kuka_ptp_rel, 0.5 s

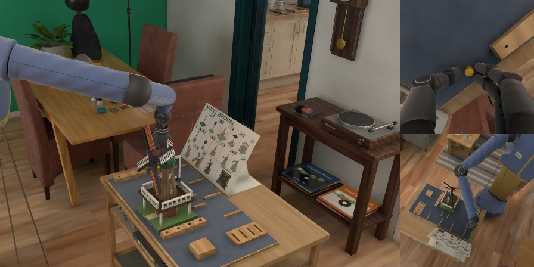R joints 76 15 -106 76 -67 -6 2, 786 3 35, -4 2 -100, -86 52 5, 29, tips 0 -26 176, 15 26 178, -15 25 178. Torso joints 924. Base. Camera 332 -1804 1126, 30 84 -44, 95 -32 4

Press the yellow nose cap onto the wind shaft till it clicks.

GRIP(11.5)
SET_thumb({thumb_x 0.0, thumb_y 6.0, thumb_z -0.1})
SET_index({index_x 0.0, index_y -5.9, index_z 0.0})
SET_middle({middle_x 0.0, middle_y -8.8, middle_z -0.5})
